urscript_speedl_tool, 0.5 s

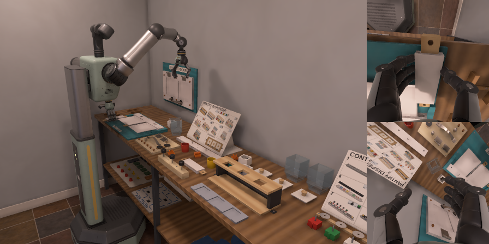R -15 337 2032, -1 100 0, -96 -1 26, 69, tips 0 -44 145, 23 43 146, 0 42 147, -23 43 147. L -645 763 2367, 2 100 0, -55 1 83, 49, tips 0 34 144, 23 -32 147, 0 -32 146, -23 -33 147. Base. Camera 1619, 0 32 95, 100 0 0

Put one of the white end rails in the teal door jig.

speedl(in_tool([-0.001, 0.000, 0.000, 0.00, 0.00, 0.00]), a=5) # right
rq_move(117) # right
set_thumb([0.000, 0.000, 0.000]) # right
set_index([0.000, 0.000, 0.000]) # right
set_middle([0.000, 0.000, 0.000]) # right
set_ring([0.000, 0.000, 0.000]) # right
speedl(in_tool([-0.044, -0.013, 0.003, 0.00, 0.00, 0.00]), a=5) # left
rq_move(185) # left
set_thumb([0.000, 0.000, 0.000]) # left
set_index([0.000, 0.000, 0.000]) # left
set_middle([0.000, 0.000, 0.000]) # left
set_ring([0.000, 0.000, 0.000]) # left
set_base([0.000, 0.000, 0.000])
